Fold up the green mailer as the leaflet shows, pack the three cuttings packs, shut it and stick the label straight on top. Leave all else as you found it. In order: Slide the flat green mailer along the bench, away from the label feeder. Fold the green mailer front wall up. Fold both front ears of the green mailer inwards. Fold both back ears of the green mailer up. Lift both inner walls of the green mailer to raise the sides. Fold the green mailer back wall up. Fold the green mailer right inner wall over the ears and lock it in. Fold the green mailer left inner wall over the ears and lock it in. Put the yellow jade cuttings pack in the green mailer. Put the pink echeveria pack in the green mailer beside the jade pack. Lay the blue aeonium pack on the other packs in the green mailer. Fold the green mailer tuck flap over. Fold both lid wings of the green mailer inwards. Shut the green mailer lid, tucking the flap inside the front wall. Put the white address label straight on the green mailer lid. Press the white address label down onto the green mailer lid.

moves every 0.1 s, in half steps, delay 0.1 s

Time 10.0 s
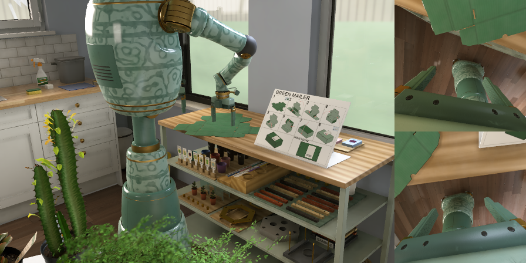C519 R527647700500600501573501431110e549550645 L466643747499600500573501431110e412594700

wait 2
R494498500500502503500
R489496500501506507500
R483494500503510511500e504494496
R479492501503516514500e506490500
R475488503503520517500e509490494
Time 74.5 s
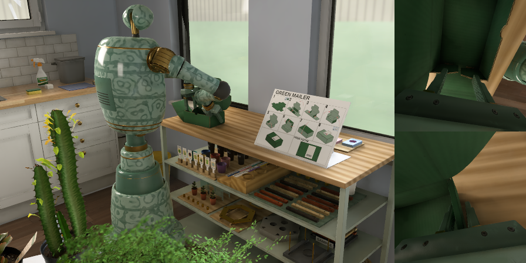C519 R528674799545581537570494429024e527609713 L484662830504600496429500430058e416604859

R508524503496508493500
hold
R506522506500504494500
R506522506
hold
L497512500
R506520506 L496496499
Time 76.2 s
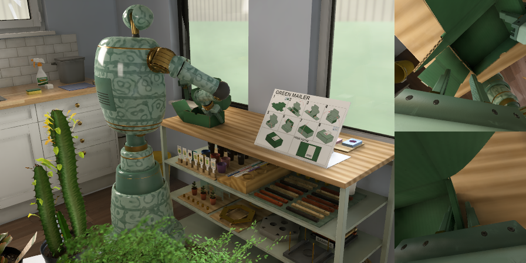C519 R528674799547582534568491427024e526610715 L478647835508599491494492401045e407594868

L442510555476446498500
L439510555476444498500
L440508556476444498500
L442508555476444498500
L444514552476446498500
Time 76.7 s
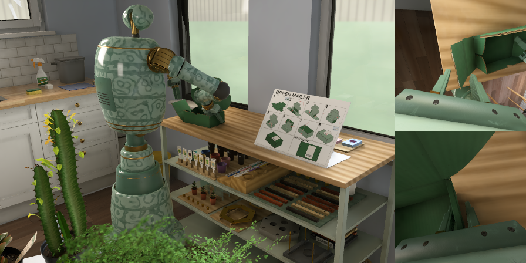C519 R528674799547582534568491427024e526610715 L461649849520595477543471415045e380593873

L454532545479458496500
L470554532482472493500
L494570508485486490500
L518572487489496489500
L538548468
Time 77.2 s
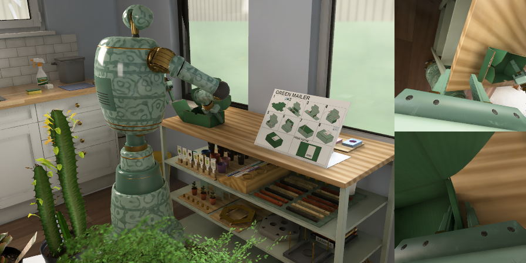C519 R528674799547582534568491427024e526610715 L451660858534588468566453441045e363594870

L546518458499500499500
L531502472
L511500492
hold
hold
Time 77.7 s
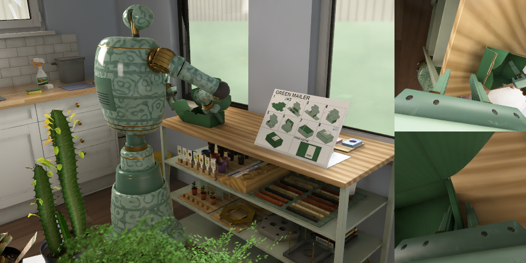C519 R528674799547582534568491427024e526610715 L459666851537587466565450442045e369600869

hold
hold
L503502503
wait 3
L517494489
L534486475
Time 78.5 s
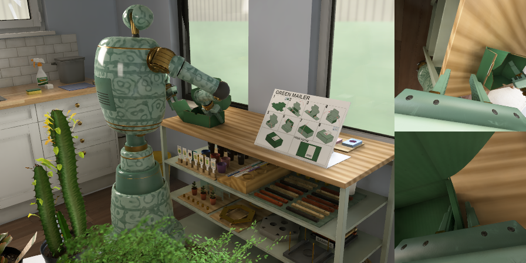C519 R528674799547582534568491427024e526610715 L459666851537587466564450442045e369600869

L544474465503500497500
L547466462506500494500
L550468459509500492500
L551474458513500487500
L550484459513500487500
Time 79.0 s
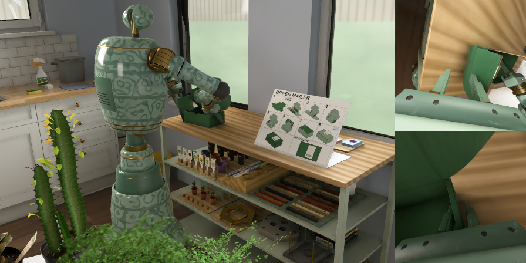C519 R528674799547582534568491427024e526610715 L470659842540587470563450440045e378602869

L548496461513500487500
L544514468513500487500
L538528473514500486500
L533530471516500485500
L527526468517500486500
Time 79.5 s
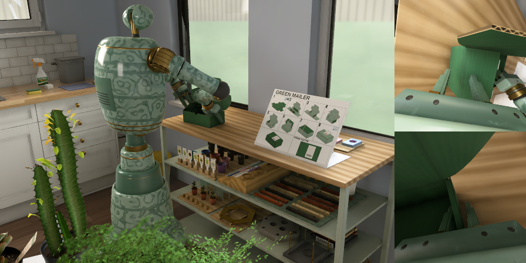C519 R528674799547582534568491427024e526610715 L482660833551584482557452433045e387608866

L519524479524496496500
L513522496532490504500
L511520506535488510500
L513520510534486512497
L513522513532484510496
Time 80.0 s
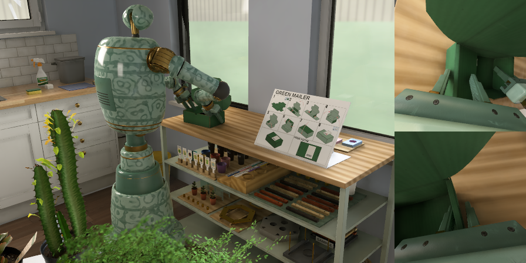C519 R528674799547582534568491427024e526610715 L487665829553585506560468426046e395616859

L513522513534484509500
L515526513532482507500
R504518501 L517528514530482507503
L513526513518490507500
L506522514507496504495
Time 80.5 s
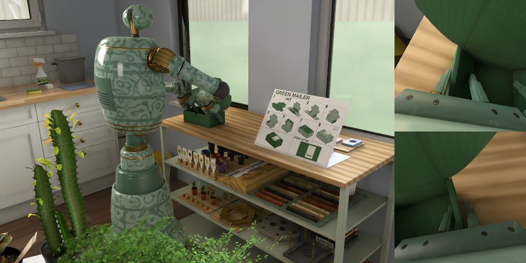C519 R528674799547582533568491427024e526610715 L490670832541582540573497432045e408622849

L498518518503496503500
L494514520503496503485
L491508520506494506500
L490506518506494509490
L493506518504494507490
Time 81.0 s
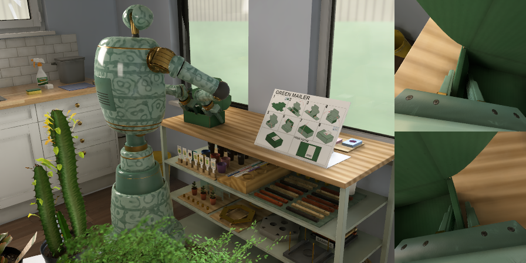C519 R528674799547582533568491427024e526610715 L490673835537581546576502434029e409623848

L493506516504496507490
L496506513504496507490
L499506510503496506491
L500512508
L500518508
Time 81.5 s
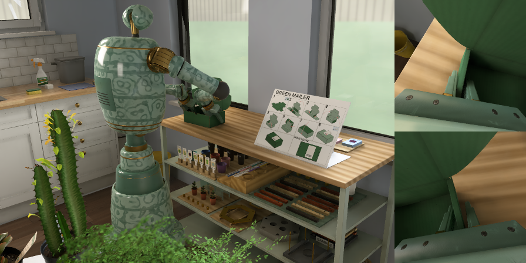C519 R528674799547582533568490427024e526610715 L489673836536581546576503435014e408623848

L501524507
L501530507503496506510
L500530508504494507500
L499528510506494509500
L500528511506494506500
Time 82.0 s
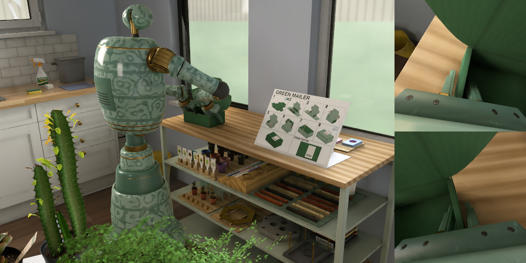C519 R528674799547582533568491427024e526610715 L488675837534581547577505436024e408624847

L501528513507492504500
hold
hold
L508518511504500499494
L511508511504502496500
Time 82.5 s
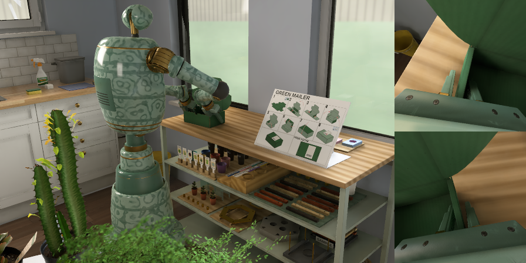C519 R528674799547582533568490427024e526610716 L488675837530582548577508437024e409624846

L513500513503504494500e500490511
L510496513503504494500
L506496509
L503500506503500497491
L503498506
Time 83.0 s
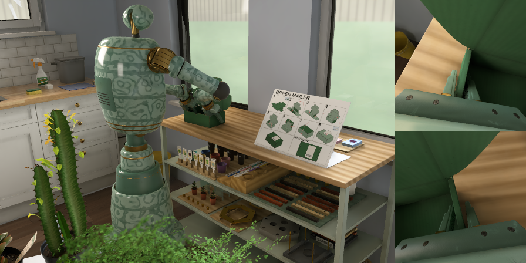C519 R528674799547582533567490427024e526610716 L490674838535582546575505434019e409622849

hold
hold
hold
L500506506
L500512506
L501516507504498501497
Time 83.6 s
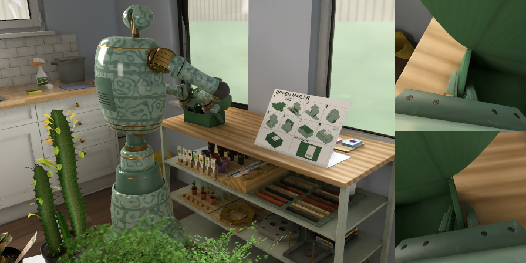C519 R528674799547582533567490427024e526610716 L490674838536581545574504433012e408622849

L501522507503496503512
L501524510504496504500
L500528511506494506500
L500524514508492506500
L501526513
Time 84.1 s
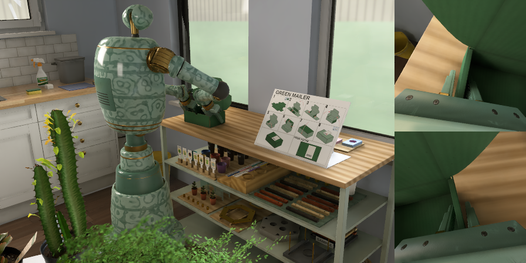C519 R528674799547582533567490427024e526610716 L489675838534582546575506434024e409623848

L503526511507496501500
L504526513506496500500
hold
L506524511
R504514501503500497504 L506522511506496497504
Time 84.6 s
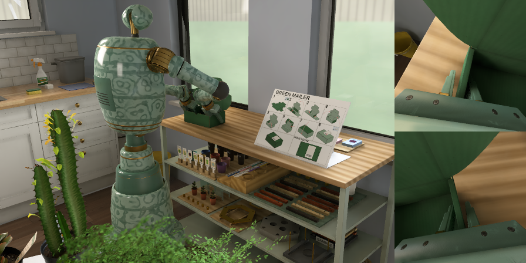C519 R528674799547582533567490427024e526610716 L489676838531582548576509435024e410623847

R504498507506498500500 L507504507503500494500
R506478511508494503500 L507484501499504493500
R500450506507492507500e519468485 L501456493494504494500e493482518
R489430494501494513500e524456485 L492430486489504500500
R482426487496496516500e521456487 L485424481486504503500
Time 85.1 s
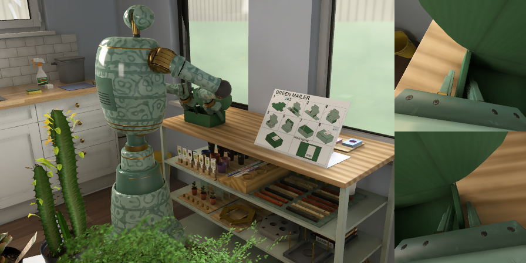C519 R529669801542583537570496429028e528607713 L490671838534583544574505433028e409622850

R480430483491496517497e518456490 L483428480484504507497
R476436476484498518497 L476434476480504514497
R469444469477500522500 L468444467477502522500
R468450467477500522500 L466450466477500525500
R471456470479500521500 L469456469479500521500
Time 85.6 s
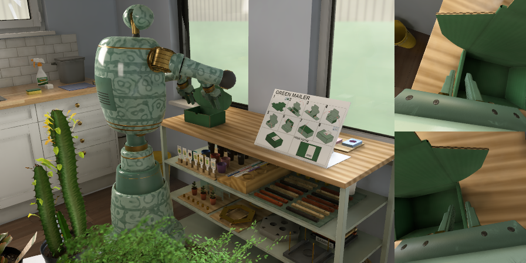C519 R523651795527592528573500431025e534594712 L484653832527592528572500431025e410616854

R480474480486500514500 L480472480487500513500
hold
hold
hold
hold
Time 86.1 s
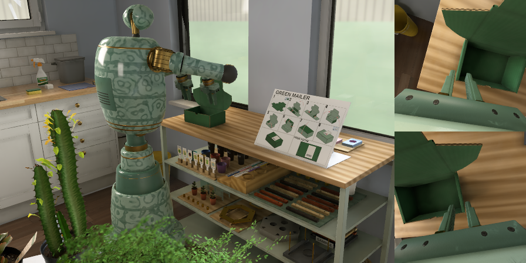C519 R519645791518597519573500431025e535589713 L480646827518597519573500431025e413610857

hold
L499498499
L499498496
hold
L499500499
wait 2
R499496499 L499496499e501488507
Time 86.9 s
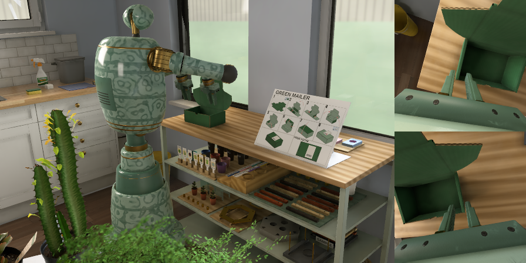C519 R519645791518597519573500431025e535589713 L480646827518597519572500431025e413610857

R499484499e500480500 L499486499e504456516
R500470500e497462500 L500470500e503430517
R500458500e494452500 L499458501e500416514
R497450500e493448499 L497450500e501412513
R499448499e496446499 L499446499e503416509
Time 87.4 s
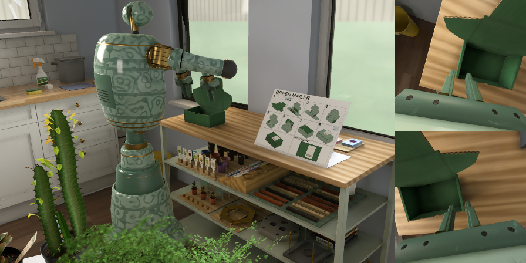C519 R519639791518597519573500431025e535582713 L480640827518597519573500431025e414597860

R500454500e494452497 L499454499e500432503
R500460500e494456497 L499460499e497442500
R499462499e494458497 L500460500e499442499
R499458499e494456497 L500458500e500440500
R500458500e496456499 L499460499e499442499
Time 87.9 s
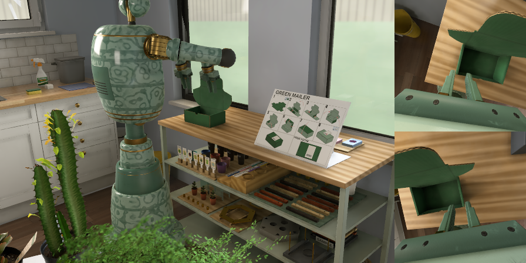C519 R518626791518597519573500431025e533568712 L480628827518597519573500431025e414577861

R500460500e496458499 L499460499e499444499
R499464499e496460499 L500462500e499446499
R499464499e496460499 L499464501e499448499
R500466500e494462500 L500466500e499446499
R500472500e494466500 L500472500e500450497
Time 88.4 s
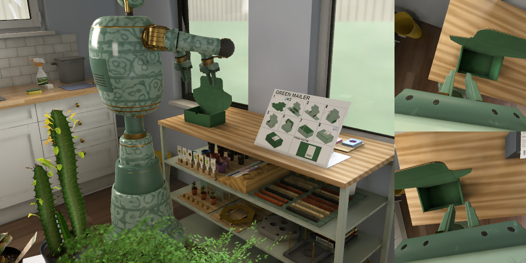C519 R519615790518597519573500431025e532557712 L480617827518597519573500431025e413562861

R500484500e496478501 Le501464499
hold
L500498500
hold
hold
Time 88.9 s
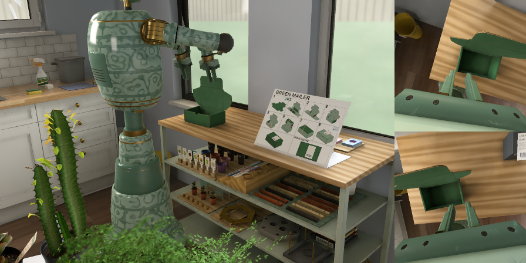C519 R519612791518597519573500431025e531552712 L480614827518597519572500431025e413554861

hold
B501498496
B502492487
R501500499 B504482474
B506473462
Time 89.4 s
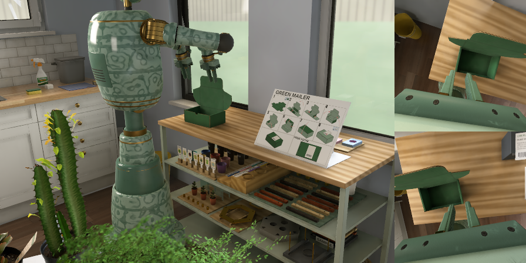C519 R520612789518597518572500430025e532552709 L482613826519597518571499430025e416554860

B507465451
B508459441
B508454434
B509450429
B509447426
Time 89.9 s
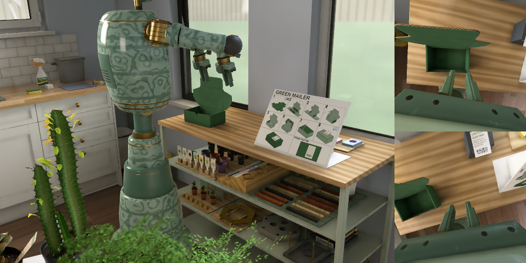C519 R542612753521597514557500417025e538552672 L512613796521597514556500417025e454554843

B509447424
B509448426
L494498500500500500500 B508451431
B508456437
B507462445
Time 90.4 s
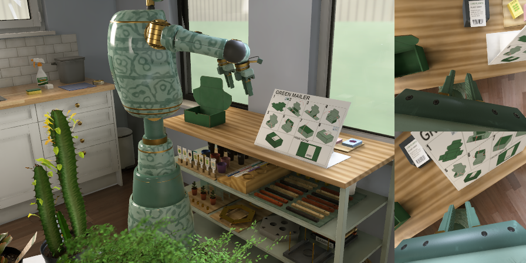C519 R561612695524597508532500405025e534552619 L544613745524597508531500405025e501554807

B506469455
B505477467
B503485479
B501494491
B502499497
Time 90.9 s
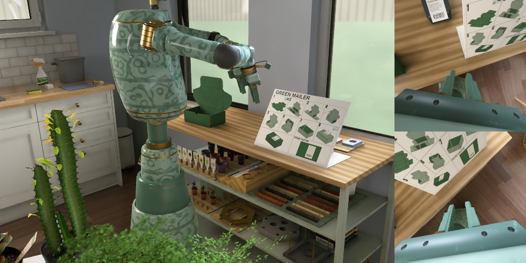C519 R563612662525597505517500401025e525552592 L554613714525597504516500401025e522554782

B504499495
L501500501 B507497490
B509496486
B512495483
B514494479
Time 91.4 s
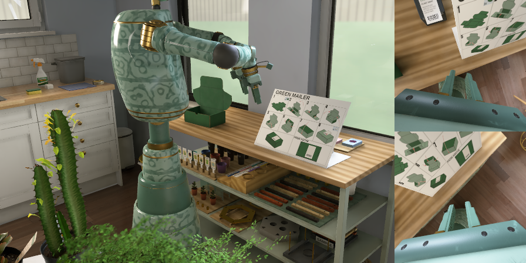C519 R565612657525597503513500401025e525552588 L558613710525597503513500401025e527554778

B516493475
B518491472
B521490469
B522490466
R500500500 B523490464
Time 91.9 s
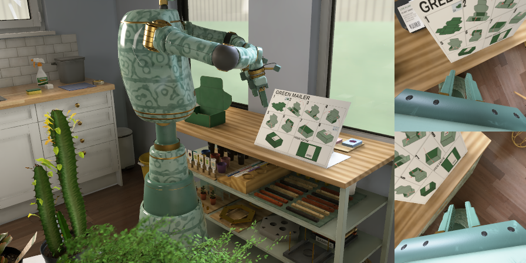C519 R571612642526597501504500400025e524552577 L569613695526597501503500400025e545554766

B525489462
B526488460
B527487459
B527487458
B527487458
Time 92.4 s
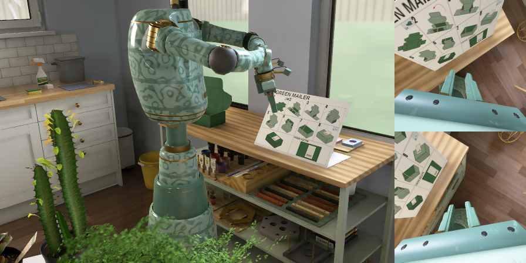C519 R576612618526597497489500401025e521552561 L582613671525597497488500401025e569554745

B528487457
B528487458
B527488459
B526488460
B525488461
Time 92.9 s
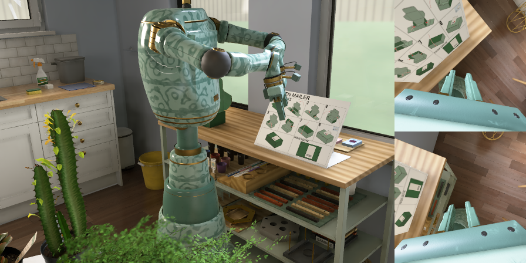C519 R579612591525597493473500404025e514552544 L593613643525597493473500404025e592554717

B523489464
B522490466
B521491468
B519491471
B517492474
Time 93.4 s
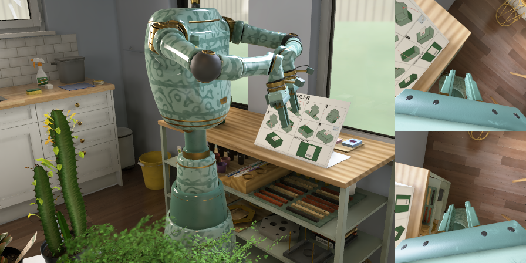C519 R577612569524597490460500408025e506552530 L598613618523597490460500408025e607554692

B515494477
B512495481
B510496485
B507497489
B505498493
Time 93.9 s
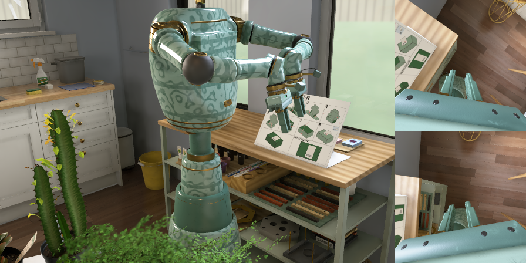C519 R574612556523597488453500412025e501552523 L599613603522597488452500412025e614554676

hold
hold
hold
hold
hold
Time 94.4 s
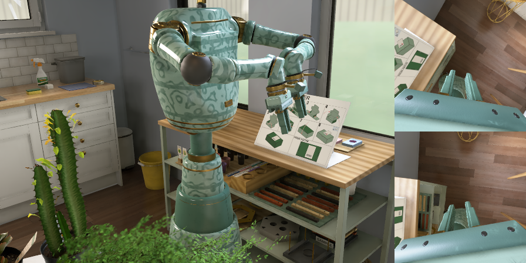C519 R574612554523597488452500413025e500552522 L599613600522597487451500413025e615554673

hold
L518494527499492501540
L538488555497484503540
L550484574499478504537
L556484580499474504500
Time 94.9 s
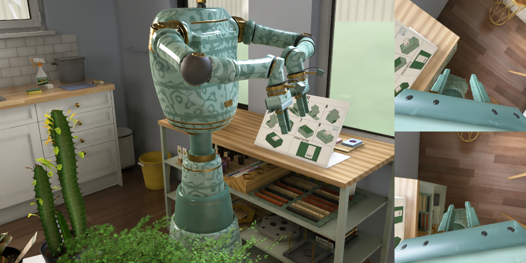C519 R574612554523597488452500413025e500552522 L603612606522597488457499410063e617553680

L559482582499474504500
L557480584499474504500
L556480585499472504500
L556482585499472504500
L556484588500470506500
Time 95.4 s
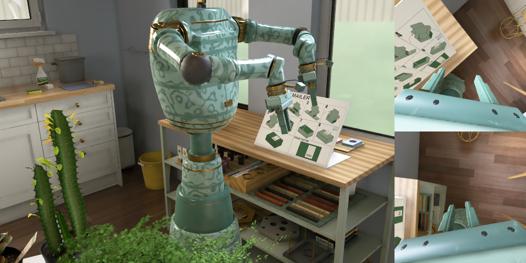C519 R574612554523597488452500413025e500552522 L618607629521597491480495402070e618548705

L554484587500470506500
L554488587497470506500
L553492588497470506500
L550498591500470506500
L547504591500470506500
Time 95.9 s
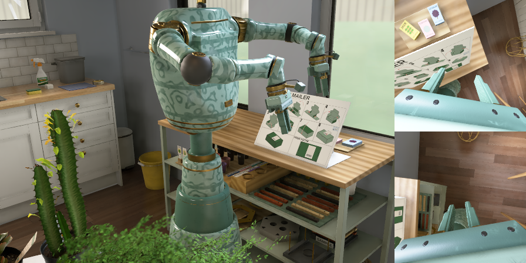C519 R574612554523597488452500413025e500552522 L633604654517598494509492401070e611543727

L546514589499470504500
L543522589499468504500
L540532589499468507500
L536540588499468507500
L530550582500466506500
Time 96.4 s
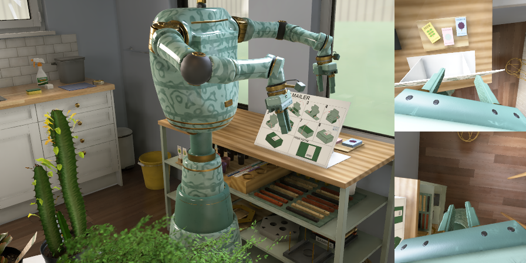C519 R574612554523597488452500413025e500552522 L645609679513599497538492408070e602542741

L528558579500466506500
L522566574500466506500
L516574568500466506500
L514580562500466506500
L512580558499464507500
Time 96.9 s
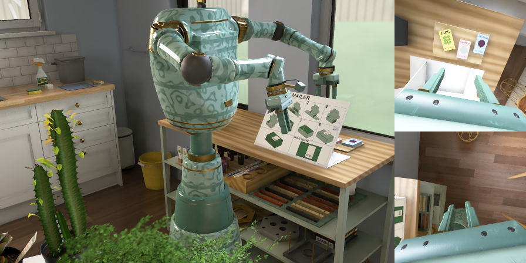C519 R574612554523597488452500413025e500552522 L652626700507600500566495425070e599543745

L508582554499464507500
L505582548500466506500
L504574544500470503500
L504562535500474503500
L503536520500484503500
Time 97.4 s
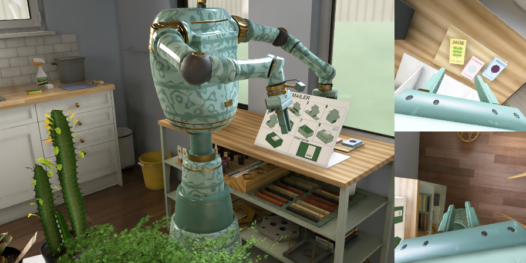C519 R574612554523597488452500413025e500552522 L654648715501600500587499450070e601551741

hold
L499498501
hold
hold
L500500500
